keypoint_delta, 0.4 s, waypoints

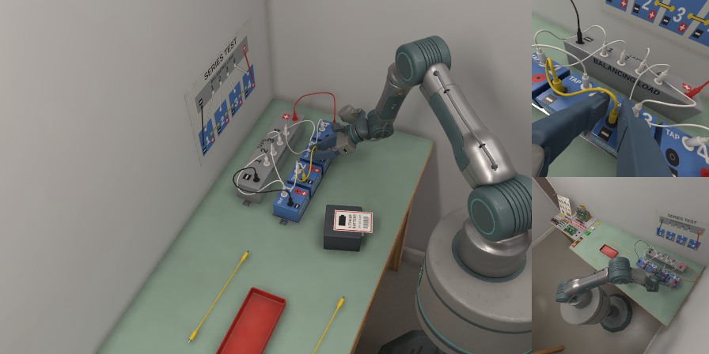R 69 1354 1307, -82 56 14, 17 0 99, 18. Camera 1447, -5 75 66, 100 7 0

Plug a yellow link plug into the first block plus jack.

R499499500505503516499503481
